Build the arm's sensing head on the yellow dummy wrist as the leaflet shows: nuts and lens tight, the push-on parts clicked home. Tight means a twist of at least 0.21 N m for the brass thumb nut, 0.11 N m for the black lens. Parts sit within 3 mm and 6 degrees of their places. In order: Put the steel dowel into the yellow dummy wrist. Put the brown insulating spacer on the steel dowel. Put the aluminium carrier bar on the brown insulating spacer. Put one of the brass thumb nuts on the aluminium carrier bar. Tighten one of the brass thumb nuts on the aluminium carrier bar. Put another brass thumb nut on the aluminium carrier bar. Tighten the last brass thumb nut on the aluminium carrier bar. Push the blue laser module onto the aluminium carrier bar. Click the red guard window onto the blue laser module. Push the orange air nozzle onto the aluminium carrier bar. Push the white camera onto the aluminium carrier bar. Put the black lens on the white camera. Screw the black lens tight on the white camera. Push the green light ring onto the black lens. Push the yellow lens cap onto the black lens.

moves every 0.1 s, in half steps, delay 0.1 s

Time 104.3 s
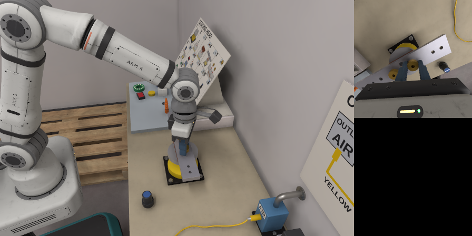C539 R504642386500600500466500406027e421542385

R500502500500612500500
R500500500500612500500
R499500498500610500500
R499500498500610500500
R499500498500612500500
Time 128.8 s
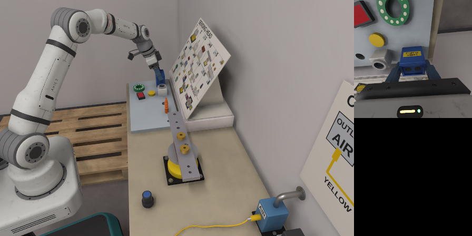C539 R478657529534594505483500599058e417566450

R500464497
R501446492
R505430469
R510422444
R513426422
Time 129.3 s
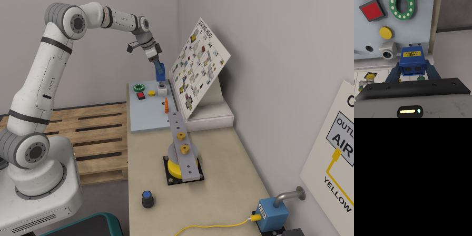C539 R479643522534594506483500599058e415559442

R515438411
R518450404
R519456399
R518462397
R519466396
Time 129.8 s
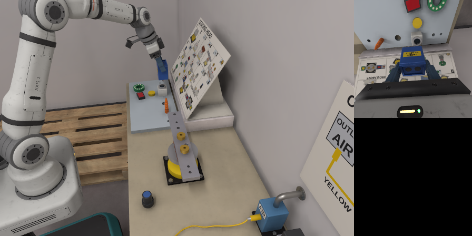C539 R484630499534594506483500599058e411548426

R519470396
R518474394
R518476394
R520480393
R520482393
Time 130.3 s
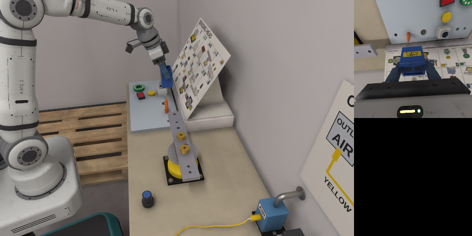C539 R490623468534594506483500599058e404539405

R520484393
R520488393
R522492392
R520498390
R520502393
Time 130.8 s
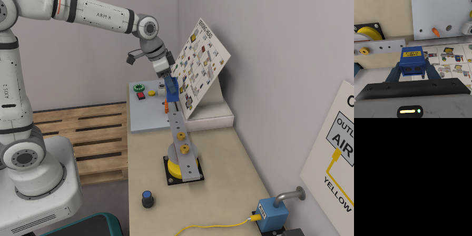C539 R495621441534594506483500599058e399536395

R518512401
R515522414
R511524443
R506522471
R501514492
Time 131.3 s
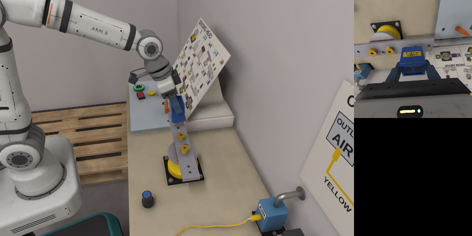C539 R500626419534594506483500599058e397535390

hold
hold
R500498500
hold
R500504500
R500510500
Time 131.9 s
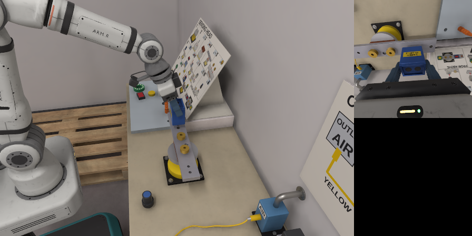C539 R500627419534594506484500599058e398536390

R500514500
R500514500
R498512501
R498508501
R500504500
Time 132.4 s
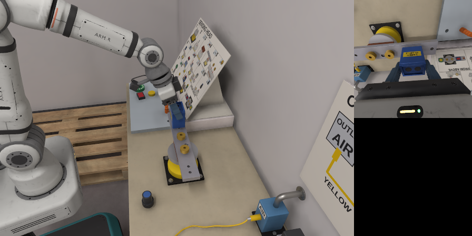C539 R500630419534594506484500599058e399536391

hold
hold
R500508500
R500514500
R502520499
R502522499
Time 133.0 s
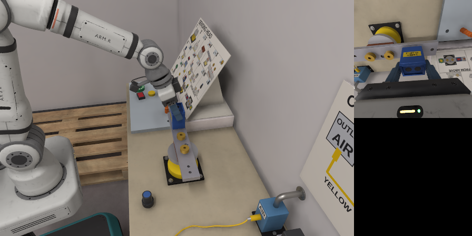C539 R500631419534594506484500599058e400536391

R503524500
R503520500
hold
hold
R502512499
R500504500
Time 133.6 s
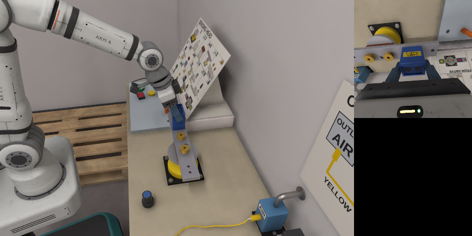C539 R500633419534594506484500599058e400536391

R500500500
R499496498
R499494498
hold
hold
R499494498500500500511
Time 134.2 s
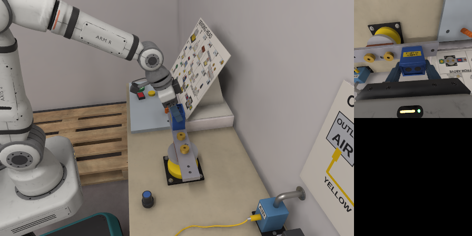C539 R500633419534594506484500599058e400536391

hold
hold
hold
hold
hold
R498500501
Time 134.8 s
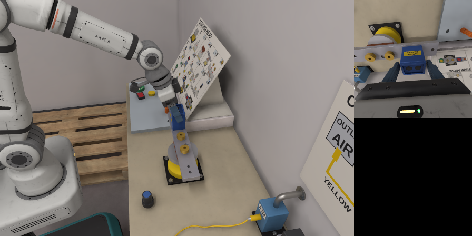C539 R500632419534594506484500599069e399536391

hold
R500500500
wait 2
R497492500
R494484499
R489472498
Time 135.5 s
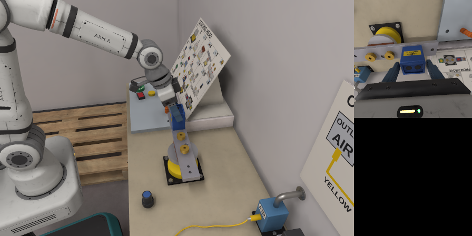C539 R499631419534594506484500599069e399536391

R482462503501500502486
R466454524501498502500
R450458547503496500500
R442480570504496502500
R442504585508494504500
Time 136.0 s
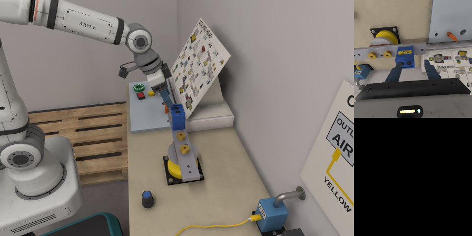C539 R490620426534594508482498598055e390535389

R445520592511492505500
R446528594511492505500
R446534594509490506500
R451538593509490506500
R452542592508492504500
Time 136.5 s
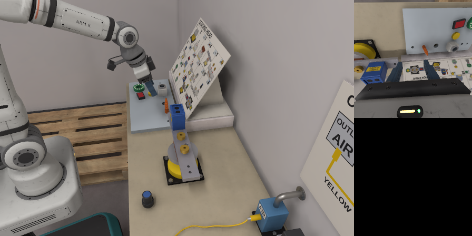C539 R475627450529594517475490596055e388534390

R454544591508492504500
R455548593508490504500
R459550590507490503500
R460552589500492500500
R463554587496494498500
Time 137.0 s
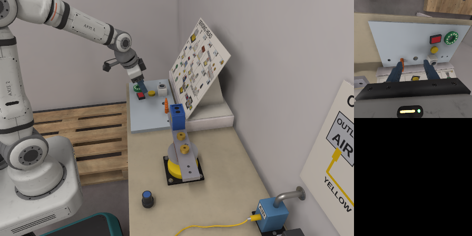C539 R463639475525594524468485593055e395536399

R467560585491496494500
R468562579487498492500
R473562573487498492500
R482560562490498493500
R492550540494498495500
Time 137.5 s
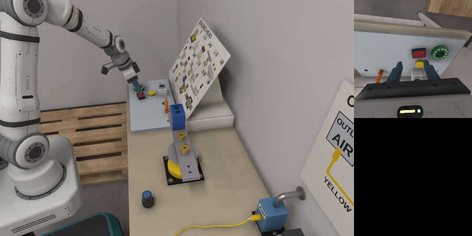C539 R454656496530594515465497594055e401542420

R499534520498500497500
R503514508499500498500
R501504502
hold
hold
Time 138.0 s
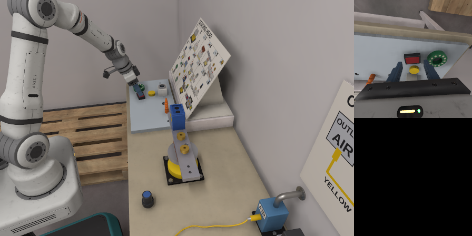C539 R454662500532594512464500593055e404547429

R503510500
R507520503
R508522501
R506516501500500500460
R503508500500500500460
R503506500500500500460
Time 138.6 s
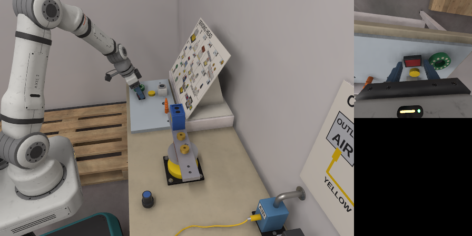C539 R455666501532594512464500593052e405549432

R501504502500500500490
R500504500500500500490
R500504500500500500490
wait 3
R500496500
R502486499
R504462492
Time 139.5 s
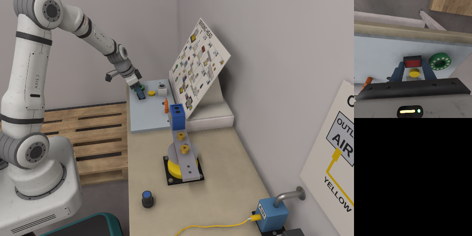C539 R456666501532594512464500593045e405548431

R509442481500502500500
R518430463500504500500
R528426446500504500500
R536430433500506500500
R537436427500506500500
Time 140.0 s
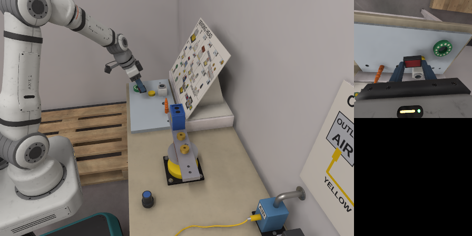C539 R460651493532594512466500594045e402543420

R540442425500506500500
R542446421497506500500
R541450420497506500500
R541454420499508498500
R543456416500508500500
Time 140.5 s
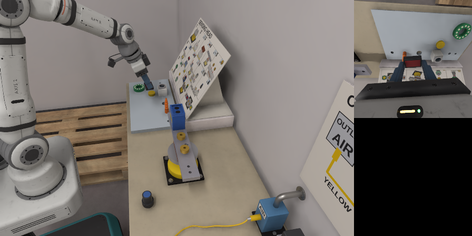C539 R472634471533594510472500596045e397537401

R545458414500506500500
R545460414499506498500
R543464416497508500500
R545466414498508501500
R547470413500506500500
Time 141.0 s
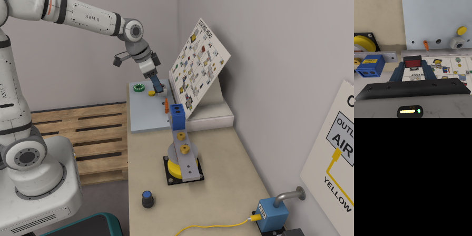C539 R484623447533594508478500598045e393535393

R547474411499506498500
R545478412499506498500
R544488417
R540500425499504498500
R527512449
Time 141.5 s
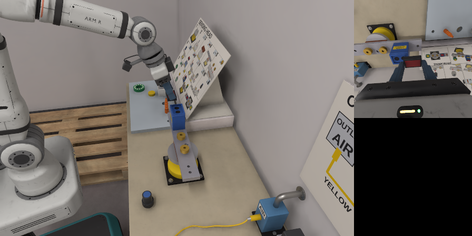C539 R496618426533594507482499598045e393535390

R513518474
R504514492
R502504499
hold
hold
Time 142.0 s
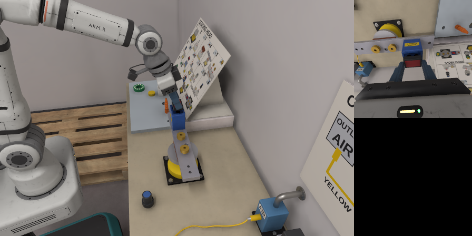C539 R500621419534594506483500599045e395535390

R498506501505500511500
R497512502509500520500
R501514502507500517500
R500510500
R502504499
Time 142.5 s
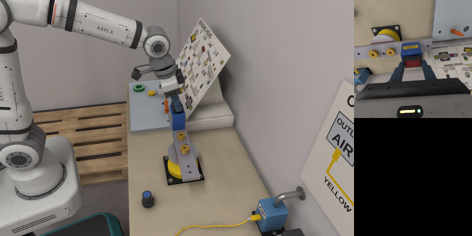C539 R500623419524597510484494598045e400536390

R502502496
R505500497
R503500498
R502500499498500494500
R502502499495500489500
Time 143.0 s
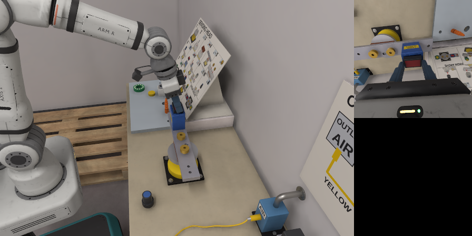C539 R500624419524596510484494598045e401536390

R500506500494500487500
R500506500494500487500
R500504500496500491500
hold
hold
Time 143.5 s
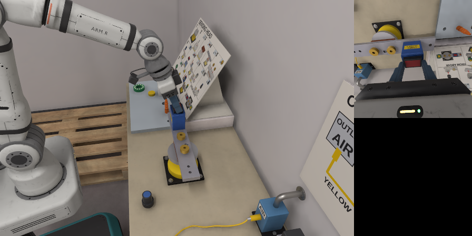C539 R500624419534594506483500599045e397535390

R500510500
R502516499
R503520500
R503522500
R503522500
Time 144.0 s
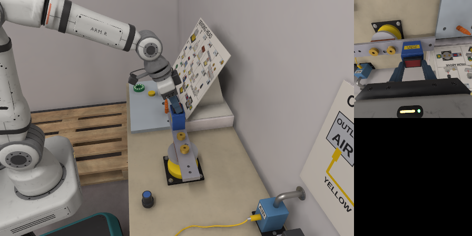C539 R500625419534594506483500599045e397535390

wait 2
R503514500
R502506499
R500500500
R500496500
hold
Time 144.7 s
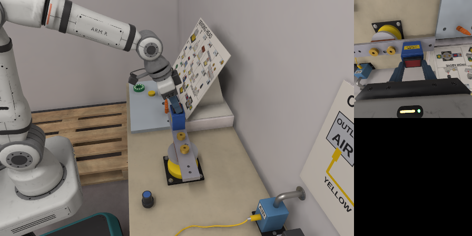C539 R500625419534594506483500599045e397535390

hold
R499494498500500500511
hold
hold
hold
hold
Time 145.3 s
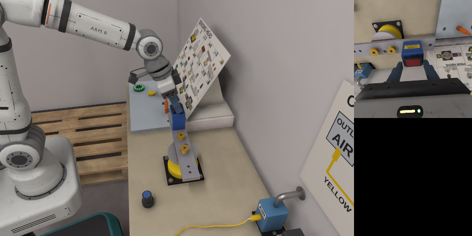C539 R499624419534594506483500599056e396535390

hold
hold
hold
R497492500
R494484502500500500475
R483472514
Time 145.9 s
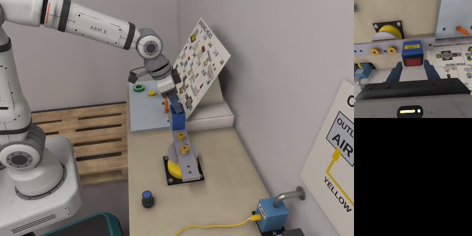C539 R499623419534594506483500599056e396535390

R473468531500498500500
R465482559503496500500
R463502583504492502500
R465522596504490502500
R469534598504490502500
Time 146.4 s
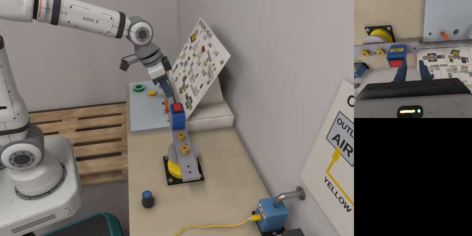C539 R491619433533594509479498598031e392535390

R472542596504492502500
R474548592503492500500
R476558588502490499500
R479564581500492500500
R487570568497494500500
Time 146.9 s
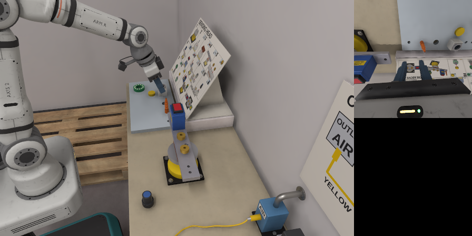C539 R483632458532594513472497596031e398536398

R494570553496494498500
R497556531
R502536513499498498500
R502516503
R500506500
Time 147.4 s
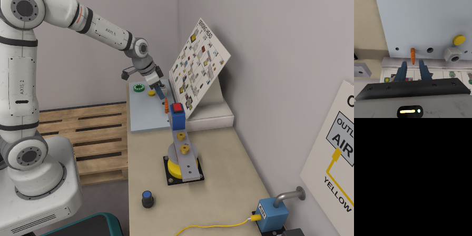C539 R482646468533594511468500595031e406540408

hold
hold
R504510502
R510524503
R515540504
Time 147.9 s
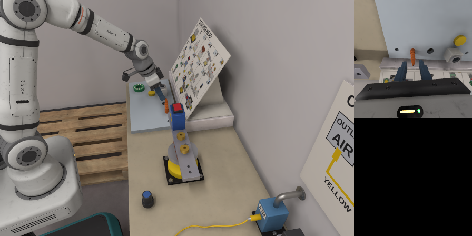C539 R483648468533594511468500595031e407540409

R516548506
R516546506
R513540505
R510530503
R507518503500500500469
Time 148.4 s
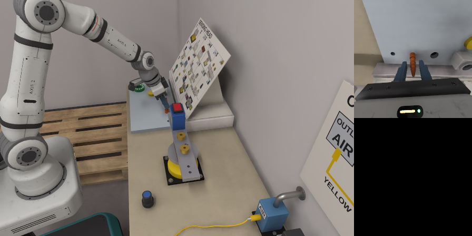C539 R487660470533594511468500595031e414544415

R503510500
R503506500
hold
hold
hold
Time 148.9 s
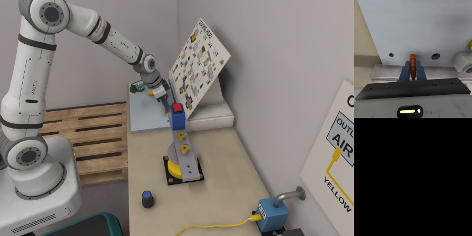C539 R488662470533594511468500595014e417546416

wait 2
R500494500
R499482498
R500464497
R501448492
R506430471
R513418449
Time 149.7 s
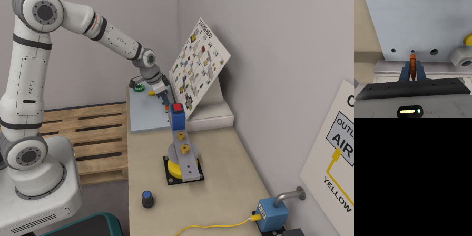C539 R488655469533594511468500595014e413543413

R517414434
R519420426
R521428419
R522436413
R522460413
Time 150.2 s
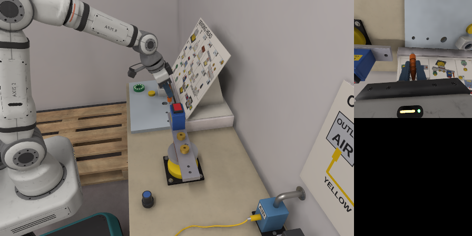C539 R493634451533594511468500595014e403537399

R521484419
R514508446
R505522477
R502520496
hold
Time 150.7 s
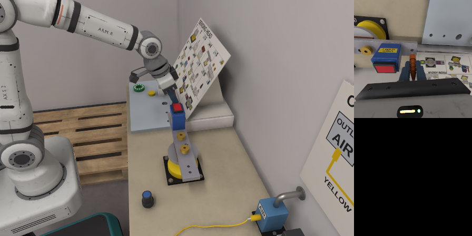C539 R497630435532594511468500595014e401536394

hold
hold
R500504500
R500510500
R500516500
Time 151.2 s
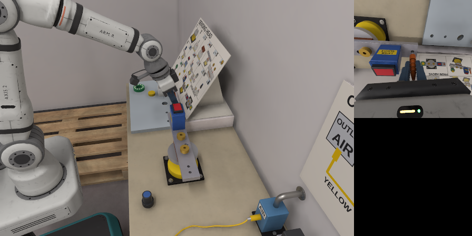C539 R497632435532594511468500595014e401536394

R500516500
R500512500
R499510498
hold
R500504500
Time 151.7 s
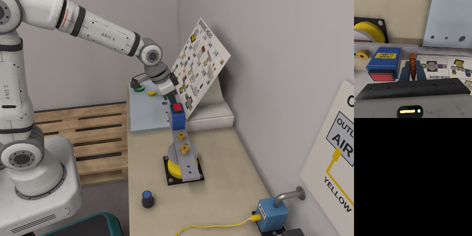C539 R497635435533594511468500595014e402537395

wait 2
R500508500
R500514500
R503520500
R503522500
R503522500
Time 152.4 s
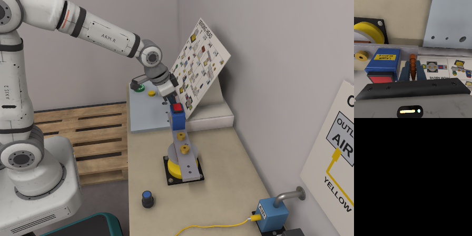C539 R497636435533594511468500595014e403537395

R503518500
hold
hold
R503510500
R500504500
R500500500
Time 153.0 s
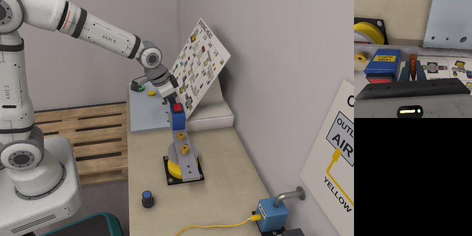C539 R497637435533594511468500595014e403537395

R500496500
hold
hold
R499494498500500500510
R499494498500500500508
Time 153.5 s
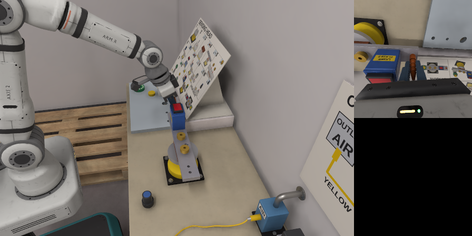C539 R497637435532594511468500595014e403537395

hold
hold
hold
hold
hold
R497492500
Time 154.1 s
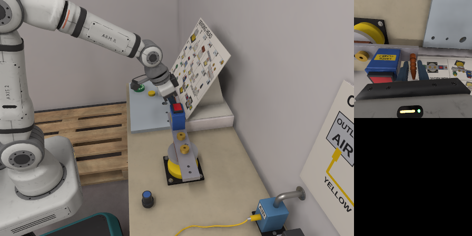C539 R497636434532594511468500595022e403537395

R494484499
R490470497
R487458499500500500536
R479438512
R474424528
